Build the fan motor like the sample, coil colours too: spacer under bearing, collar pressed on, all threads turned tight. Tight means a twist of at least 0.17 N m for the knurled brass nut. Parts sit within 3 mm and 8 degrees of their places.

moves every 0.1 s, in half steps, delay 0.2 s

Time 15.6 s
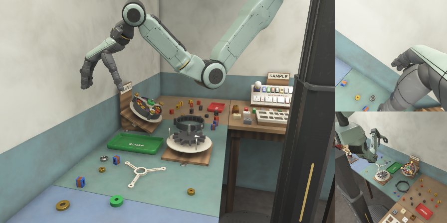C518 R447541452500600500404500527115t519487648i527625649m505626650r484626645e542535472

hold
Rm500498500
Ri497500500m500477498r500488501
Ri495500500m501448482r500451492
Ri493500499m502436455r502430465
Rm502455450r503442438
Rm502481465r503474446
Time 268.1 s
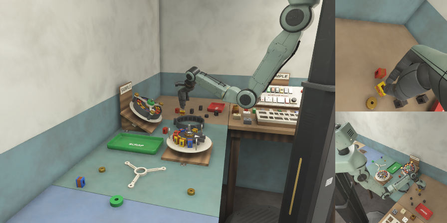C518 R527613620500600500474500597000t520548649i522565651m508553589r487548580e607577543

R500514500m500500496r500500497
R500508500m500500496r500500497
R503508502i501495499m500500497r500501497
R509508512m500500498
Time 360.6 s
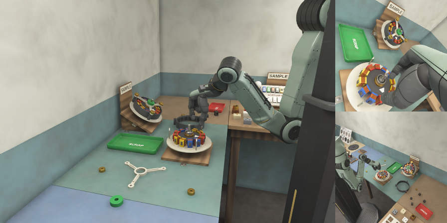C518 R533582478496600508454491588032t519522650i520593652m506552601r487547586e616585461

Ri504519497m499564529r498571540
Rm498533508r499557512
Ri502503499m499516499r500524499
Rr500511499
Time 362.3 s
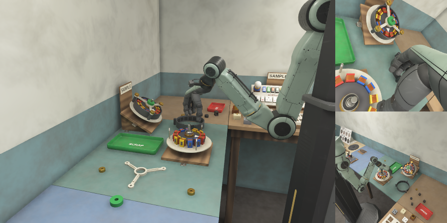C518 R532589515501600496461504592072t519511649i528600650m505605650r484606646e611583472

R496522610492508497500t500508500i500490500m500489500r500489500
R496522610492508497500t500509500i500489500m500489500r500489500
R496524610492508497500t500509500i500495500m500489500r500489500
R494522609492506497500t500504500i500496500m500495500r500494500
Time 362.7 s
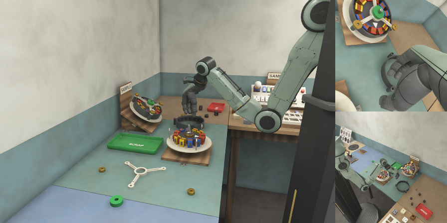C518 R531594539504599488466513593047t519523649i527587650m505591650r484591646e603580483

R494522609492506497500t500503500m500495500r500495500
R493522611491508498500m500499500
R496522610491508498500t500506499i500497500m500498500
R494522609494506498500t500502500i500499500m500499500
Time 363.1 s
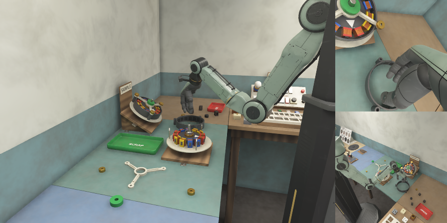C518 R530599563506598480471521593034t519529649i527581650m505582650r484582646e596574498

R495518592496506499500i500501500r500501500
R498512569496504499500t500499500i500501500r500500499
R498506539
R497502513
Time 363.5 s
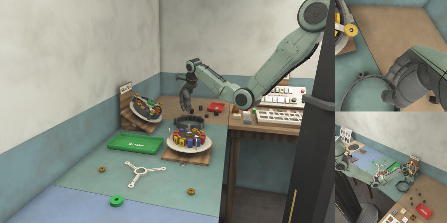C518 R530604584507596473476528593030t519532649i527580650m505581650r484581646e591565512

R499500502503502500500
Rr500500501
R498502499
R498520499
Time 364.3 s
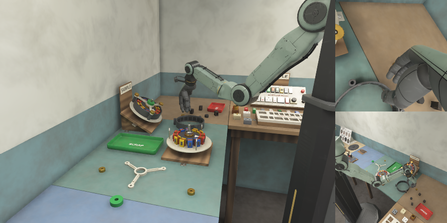C518 R529609588507596473477528593030t519531649i527580650m505581650r484581646e591564512

R500534500
R500520500
hold
hold
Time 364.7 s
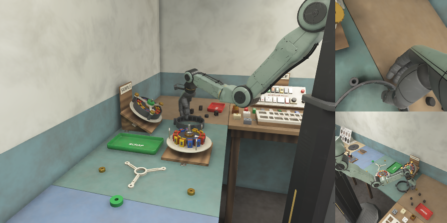C518 R529619587507596473477528593030t519531649i527580650m505581650r484581646e592566511

Ri500499500r500498500
Rt500504500i500496500m500496500r500495500
Rt500505500i500495500m500495500r500494500
Ri500495500m500495500r500494500
Rt500504500i500495500m500495500r500494500
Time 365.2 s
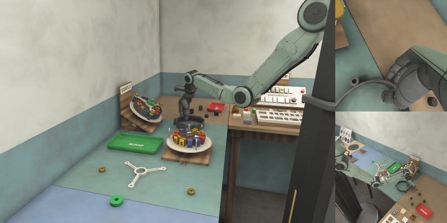C518 R529619587507596474477527593026t520533649i527578650m505579650r484578646e592566510

Rt500504500i500495500m500495500r500494500
Rt500504500i500495500m500495500r500494500
Rt500504500i500495500m500495500r500494499
Rt500504500i500495500m500495500r500494499
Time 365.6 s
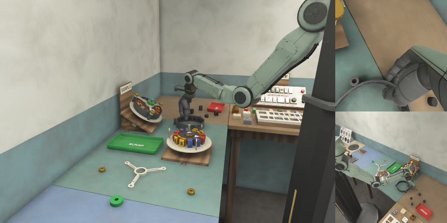C518 R529619587507596474477527593014t520539649i527572650m505572650r484570646e592566510

Rt500504500i500494500m500495500r500495500
Rt500504500i500494500m500495500
Rt500505500i500499499m500500499
Rt501514495i499491496m500496497r500497500
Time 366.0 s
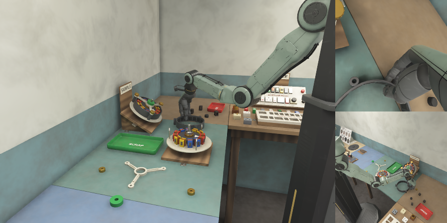C518 R529619588507596474477527593005t520543649i528567651m505568650r484564645e592566510

Rt504535483i498479490m501489494
Rt508550469i498468483m501483491
Rt509551468i500466482r501492496
Rt510551468m501483492r502491495
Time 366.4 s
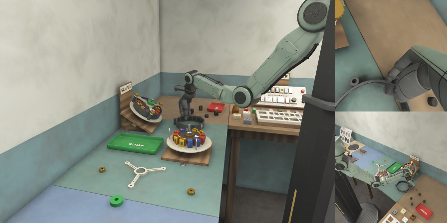C518 R529620587507596474477527593000t519546648i523565650m505566649r484561646e592566510

Rr502492496
Rm503485493r501495498
Rt507551467r500496498
hold
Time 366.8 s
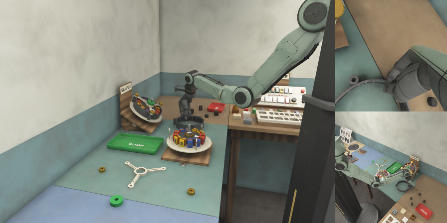C518 R529620588507596474476526593000t521546648i527564650m503563649r485557644e592566510

hold
Rm498484491r502496495
Rr502490492
hold
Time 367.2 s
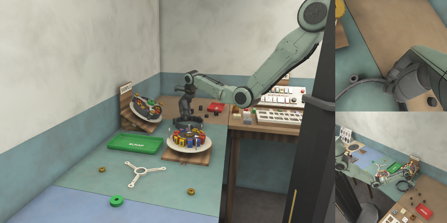C518 R529620587507597475476526594000t522546648i528564650m508565650r484556643e592566510

Rr502492495
Ri498467481r503495497
Rm504487493
Ri498466481r501495497
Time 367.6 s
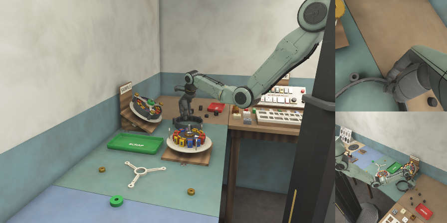C518 R529620588507596475476526593000t522546648i527564650m502562648r484553640e592566510

hold
hold
R500496500
R500490500
R500482500
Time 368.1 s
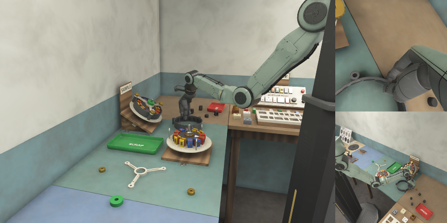C518 R529620587506596474476526593000t522546648i527565650m502562648r485554640e592566510

R500476500
R500480500
hold
R502490501r500497498
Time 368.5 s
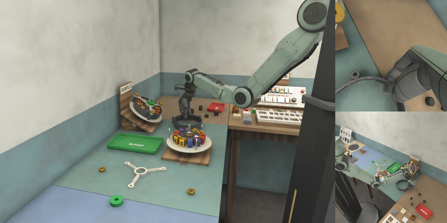C518 R529617587506597475476526594000t522546648i527565650m502562648r485552639e592566510

Rr500498499
R500492500493500500500
R500488500e497488508
R500476500e498478503
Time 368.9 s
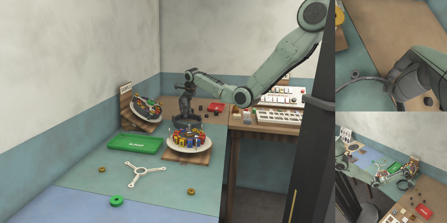C518 R529616588507596474477526594000t522546648i527565650m502562648r485552639e592566510

R500464500e498466503
R501452498e498458503
R501446498e496456505
R500450500e496456505
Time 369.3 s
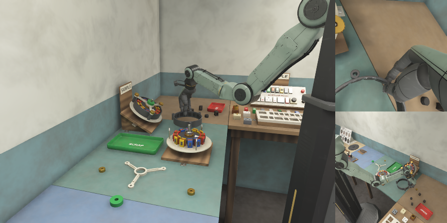C518 R529610587506596474477527593000t522546648i527565650m502562648r485552639e592560510

R500456500e496458505
R502460501e498460503
R502462501e498460503
R500460500e498460503
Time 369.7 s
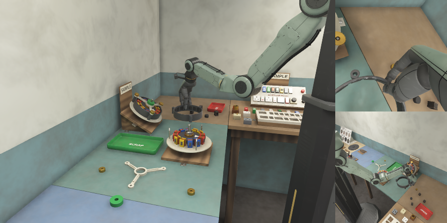C518 R529600588507596474477527593000t522546648i527565650m502562648r485552639e592552511

R500460500e498460503
R500460500e498460503
R500462500e498460503
R500462500e498460503
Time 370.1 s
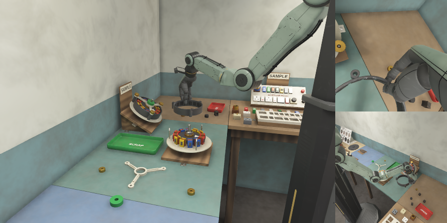C518 R529593588506596474477527593000t522546648i527565650m502562648r485552639e592544511

R501460498e498460503
R501458498e498460503
R500460500e498460503
R502460501e498460503
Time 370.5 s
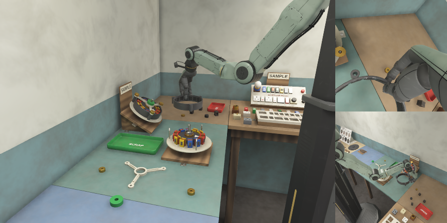C518 R529585587506596474477527593000t522546648i527565650m502562648r485552639e592537511

R502460501e498460503
R500462500e498460503
R501470498e499462502
R501482498e499472502
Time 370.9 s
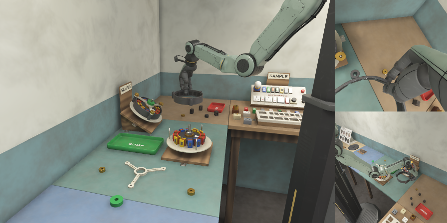C518 R529578588506596474477527593000t522546648i527565650m502562648r485552639e592529511

Re499488502
hold
hold
hold
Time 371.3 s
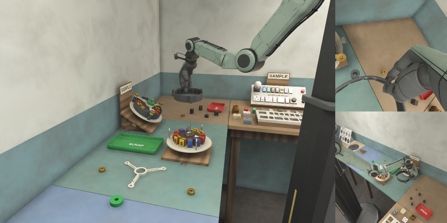C518 R529576587507596474477527593000t522546648i527565650m502562648r485552639e592526510

R498490473493500500500
R494488442493498500500
R491488413493496500500
R489486399491496498500
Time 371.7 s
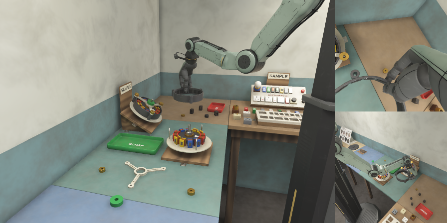C518 R528576582507596473476528593000t522546648i527565650m502562648r485552639e593528507

R489484393491494498500
R489484393491494498500
R489486393490494497500
R489488393488496499500
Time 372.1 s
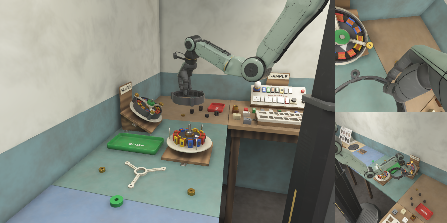C518 R526574558508595471473530591000t522546648i527565650m502562648r485552639e596535495

R489488393488496499500
R489488393490494497500
R489488396490494497500r501497498
R488492400490496497500
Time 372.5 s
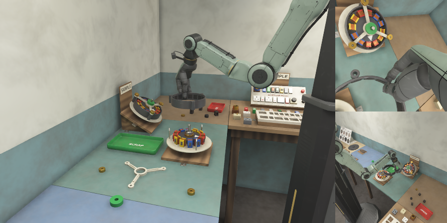C518 R523572535510594468469534589000t522546648i527565650m502562648r485552639e599539485

R489500409491496498500r501497497
R491508420491496498500
R494522445
R496528472493498500500r500497498
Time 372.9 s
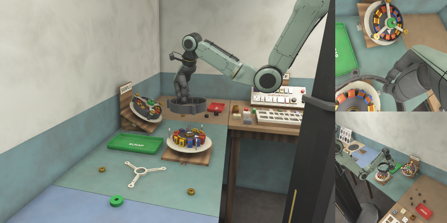C518 R521573514512593466467536587000t523546648i527565650m502561648r486552638e601541477

R500520490
hold
hold
hold
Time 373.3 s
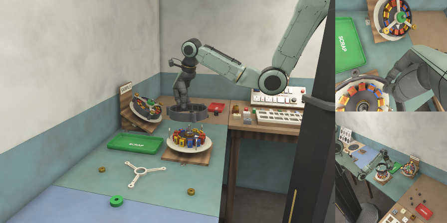C518 R520578510512593465466537586000t523546648i527565650m502561648r486551638e603541475

hold
hold
R501510498500494503500
R501526496504488505500
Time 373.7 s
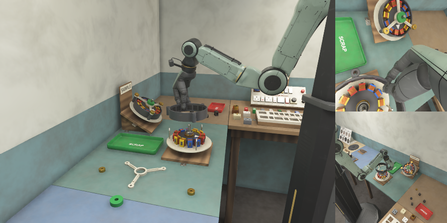C518 R520577510512593465466537586000t523546648i527565650m502561648r486551638e603541476

R502536494505490504500
R502538497502494504500
R503538500
R503532500
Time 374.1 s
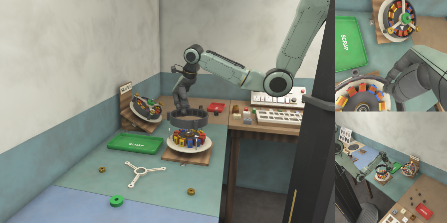C518 R520586510511595471459531586000t523546648i527565650m502561648r486551638e608543473

R502516501
hold
hold
R501496498497500498500
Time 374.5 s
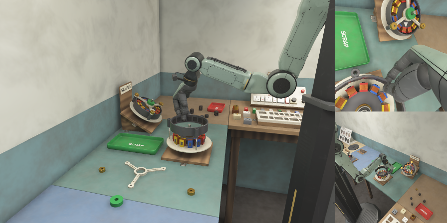C518 R520591510510595471458531586000t523546648i527565650m502561648r486551638e610543472

hold
hold
hold
R502496501496498499500
R502500501
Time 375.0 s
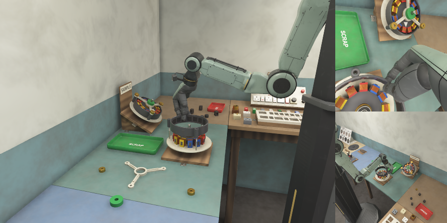C518 R520591510511595471459531586000t523546648i527565650m502561648r486551638e610543472

R502504501
R500504500
R500504500
R500504500
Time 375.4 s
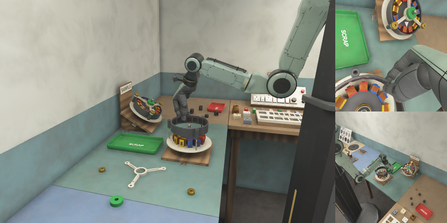C518 R521592510511595471458531585000t523546648i527565650m502561648r486551638e610543472

R502504501
R502502501
R500504500
R500504500
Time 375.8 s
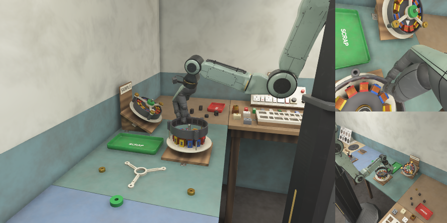C518 R520594510511595471458531585000t523546648i527565650m502561648r486551638e610544472

R500504500
R502502501
R503502500
R500504500
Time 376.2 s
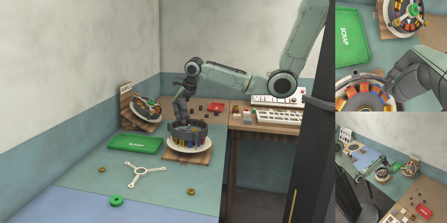C518 R520596510511595471458531585000t523546648i527565650m502561648r486551638e611544472

R500504500
R500504500
R500504500
R500504500
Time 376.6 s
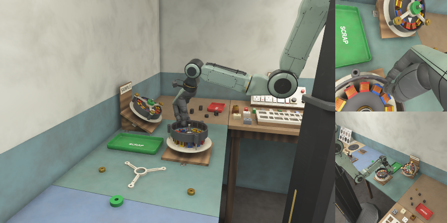C518 R520598510511595471458531585000t523546648i527565650m502561648r486551638e611544472

R502502501
R502502501
R500500500
hold
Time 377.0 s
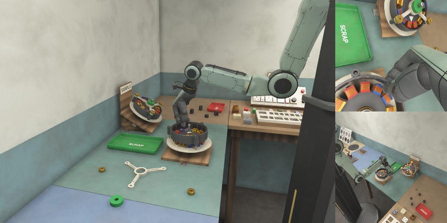C518 R520600510511595471458531585000t523546648i527565650m502561648r486551638e611544472

hold
hold
R504494495
R504496491
R505496486
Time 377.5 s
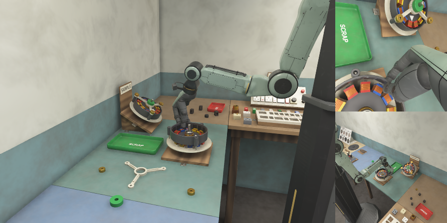C518 R520600510511595471458531585000t523546648i527565650m502561648r486551638e611544472

R506496482
hold
hold
Rt501528486i499487495m500499500r500499500
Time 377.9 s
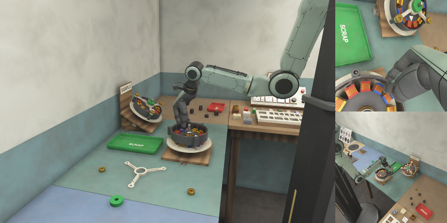C518 R521600509511595472458530586000t523547648i527566651m502562648r486552638e612544471

R505498484t498480500i500499500r500499500
Rt498470501m500499500r500499499
Rt499465501m501496498
R504506488500500500500t498479500i500493498
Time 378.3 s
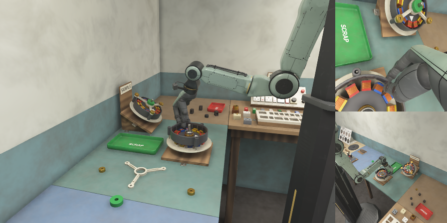C518 R521600509511595471458531585007t522542647i527571652m501566650r485555640e612544471

Rt498494500
Rt499502500
Rt500504501i500492498
Rt500504500m502494497
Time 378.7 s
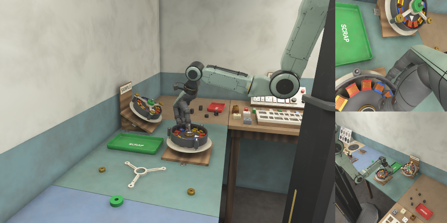C518 R521600509511595472458530585036t519515648i527573652m501566650r485555640e612544471

Rr501496498
hold
hold
R504506488
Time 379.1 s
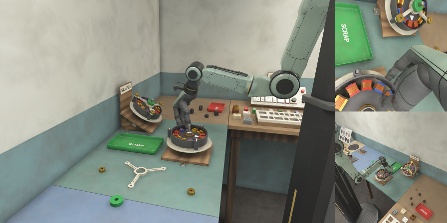C518 R521600509511595472458530585032t519519648i527573653m501566650r485556640e612544471

R504512488i499491497
R504514488
R504514488
R504514488i500492498m501495498
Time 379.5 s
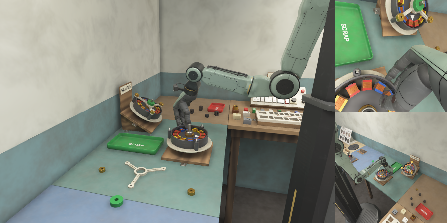C518 R521602509511595472458530585031t519519648i527572652m501566650r485555640e612544471

R504514488
R504518488
R505520486i500494498r500498499
R505518486m501497499
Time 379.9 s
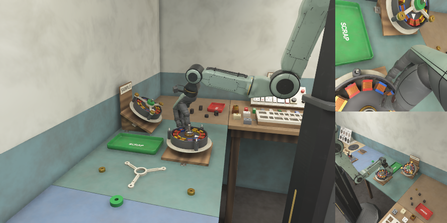C518 R521603509510595472457530585029t519519648i527570652m501564649r485554639e612544471

hold
Rt501500501i500495499
hold
Ri500496499m501498499
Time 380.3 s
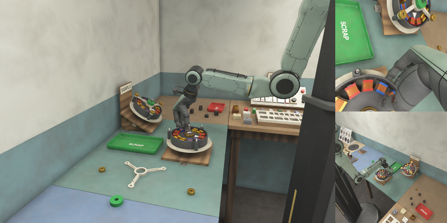C518 R521604509510595472458530585029t519519649i527570652m502564649r485554639e612544471

Ri500498500m500499500r500499500
R505510486t500499500i500500499m500500499r500501500
Rt500499499i500500499m500501500
Rt500498499i500500499
Rm500500499r500500499
Rt500496500i500501500m500502500r500502499
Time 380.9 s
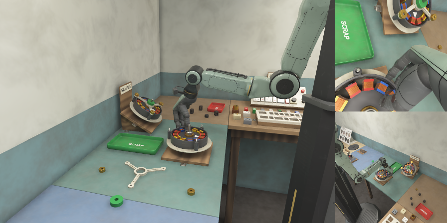C518 R521605508511595471458530585033t519519648i527573652m501567650r485556640e612544471

Rt500494500i499506499m500508499r499511502
Rt501493501i499512498m501515500r499522504
Rt501491500i499519496m504520499r500530505
R504504498t501489500i500518498m502520500r501520503
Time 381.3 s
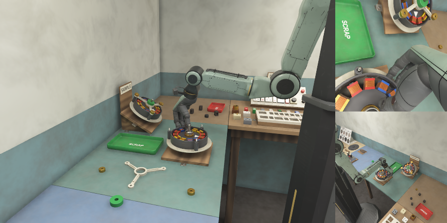C518 R521605507511595471458531585046t519513648i527580651m501576649r484568642e612544471

Ri501509500m503511501r500515502
Rt501489500i501501501
hold
R505502494t501490500r500502500
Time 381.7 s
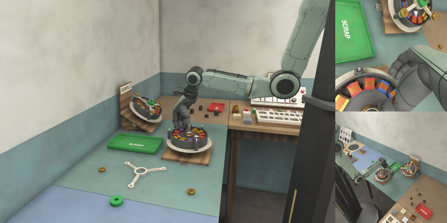C518 R521605508511595471458531585066t519510648i527595649m505594650r484592646e612544471

Ri500499501
R504498495t501489500
R504476495t502489499
R503454492t502489499
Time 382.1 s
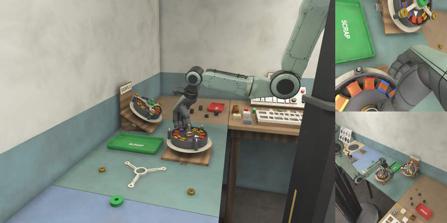C518 R521605508511595471458531585065t518509649i527594650m505594650r484594646e613544471

R502446494
R501452496t503495500
R500472500t500506501
Rt499510501
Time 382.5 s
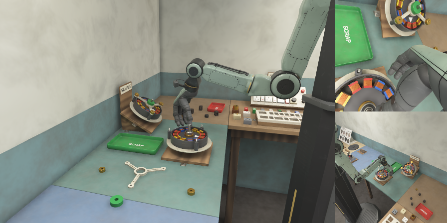C518 R521594507511595471458530585075t520499648i527593650m505594650r484594646e612544471

Rt499509500
Rt500506500
Rt500504500
Rt500503500
